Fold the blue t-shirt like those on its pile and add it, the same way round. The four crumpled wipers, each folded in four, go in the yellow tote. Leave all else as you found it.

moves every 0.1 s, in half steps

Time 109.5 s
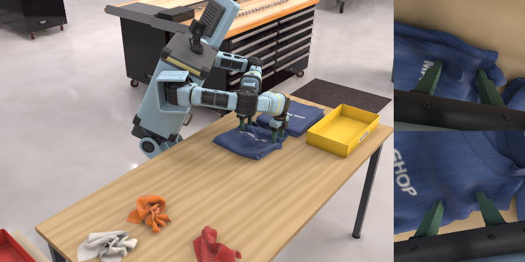C531 R599785698500600500567500574057e549704646 L560785732501600500567500574056e576725806

L500510503500500500497
R500510500502500501497
L499510502500500503497
R500510497500500500497
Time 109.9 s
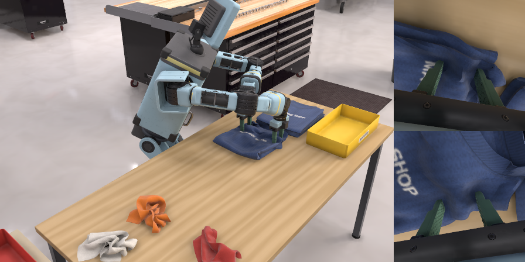C531 R599785698500600500567500574053e549704646 L560785732501600500567500574053e576725806

L502510501502500501497
R500510500500500500497
L499510502500500503497
R500510500502500501497
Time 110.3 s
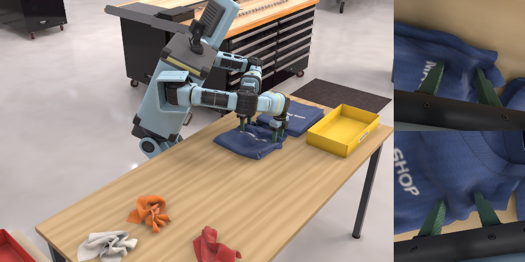C531 R599785698500600500567500574049e549704646 L560785732501600500567500574050e576725806

L500510503502500501497
R500510497500500500497
L500510500502500501497
R501510498500500500497
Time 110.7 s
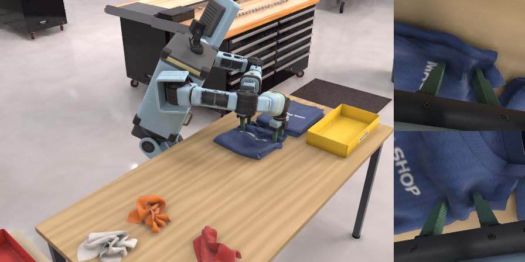C531 R599785698500600500567500574045e549704646 L560785732501600500567499574047e576725806

L500510503499500502497
R500510500502500501497
L502510501502500501497
R501510498500500500497 L500510500
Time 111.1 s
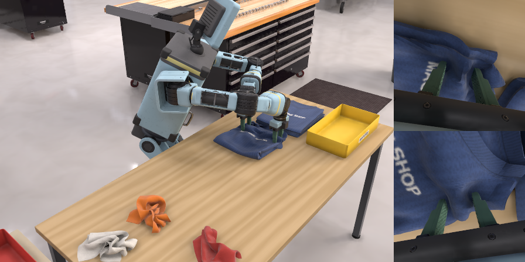C531 R599785698500600500567500574042e549704646 L560785732501600500567500574044e576725806

L499510502502500501497
R500510500500500500497
L502510501500500503497
R501510498500500500497
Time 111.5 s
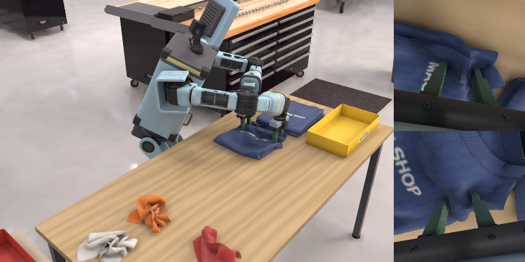C531 R599785698500600500567500574040e549704646 L560785732501600500567500574041e576725806

L500510503500500500497
R501510498500500500497 L499510502500500500500
L500510500502500501497e500498500
Le500498500
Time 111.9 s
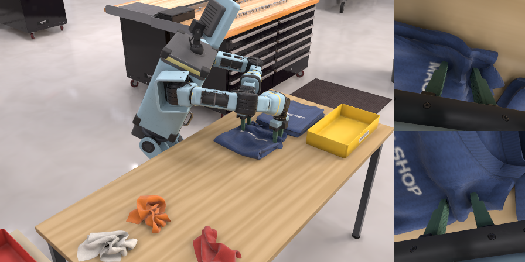C531 R599785698500600500567500574037e549704646 L560785732501600500567500574039e576725806

R498510499500500503497
L500510503500500503497
R501510498500500500497
L500510503502500501497
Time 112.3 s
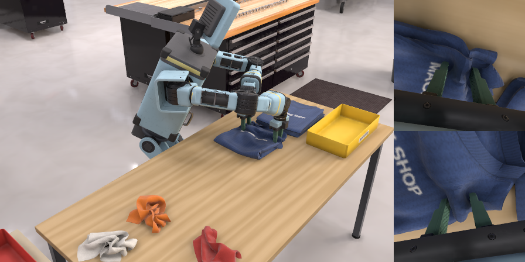C531 R599785699500600500567500574034e549704646 L560785732500600500567500574037e576725806

R500510497500500500497
L499510502500500500497
hold
R500510500500500500497 L499510502500500503497
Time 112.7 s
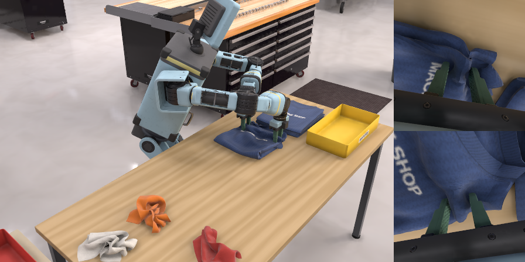C531 R599785698500600500567500574033e549704646 L560785732501600499567500574034e576725806

R501510498500500500490 L500510500500500503490
R500510497500500500490 L502510501502500501490
R500510497500500500490 L500510503502500501490
R500512497499500502490 L499510502502500501490
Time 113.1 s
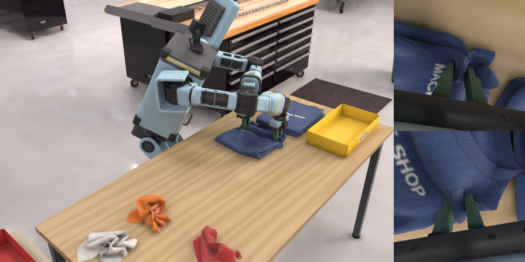C531 R599785698501600500567500574020e548704646 L560785732501600500567500574020e576724806

R501512498500500503490 L499512502500500503490
R500512500500500500491 L500512503500500503490
R500512497500500500492 L500512503502500501492
R500512497500500500492 L499512502502500501492
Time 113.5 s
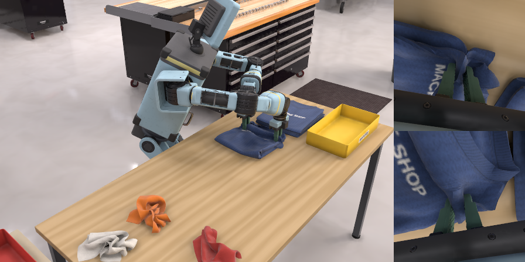C531 R599785698500600500567500574016e548704646 L560785732501600500567500574016e576725806

R500512497499500502492 L500512500502500501492
hold
hold
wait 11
R500504497 L499504502
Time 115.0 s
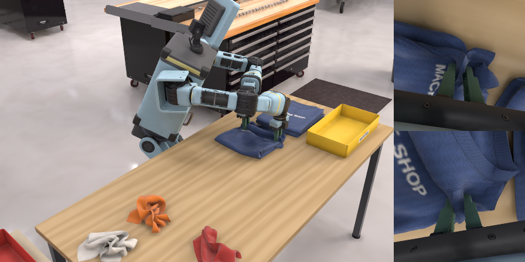C531 R599785698500600500567500574016e549704646 L560785732501600500567500574015e576725806

R500496497 L497494503
R498482496 L499480502
R498468496 L497466500
R498458496 L498456499
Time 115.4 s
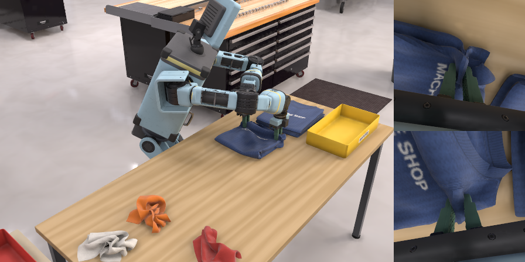C531 R598781698500600500567500574016e548702645 L560781732500600500567500574012e577723806

R495454496 L497452497
R495446493e492464488 L495444496e507466492
R494440492e491462486 L494440495e506462490
R492438491e489464485 L494438492e505464488
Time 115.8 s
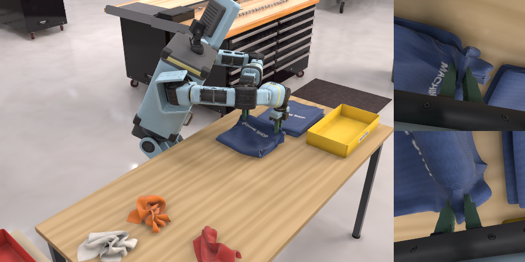C531 R597769697500600500567500574016e546695642 L559769731500600500567500574012e578716805

R492438491e488466487 L492440491e503466487
R492438491e486468485 L492440491502500501500e503466487
R492440491e486472485 L491440489
R491442489e486468488 L491440489
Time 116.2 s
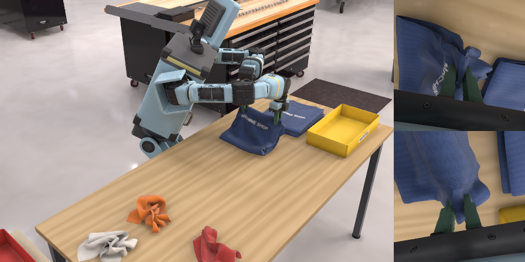C531 R595756695500600500567500574016e543688639 L557756729500600500567500574012e579709801

R491440486 L491438489
R489438488 L489438488
R489440485 L488442487
R489440485 L488442487e498456485
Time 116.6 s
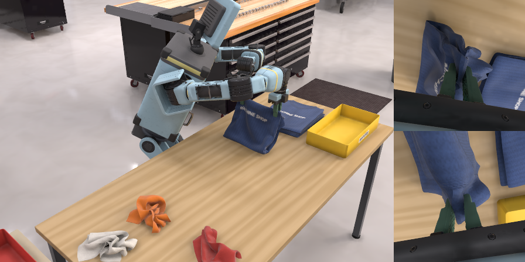C531 R593743692500600500567500574016e540681637 L555743726500600500567500574012e578701797

R488440484 L489440485e493434486
R488442484 L488440484e490434484
R488440484 L486440482
R488440484 L486442485e489454482
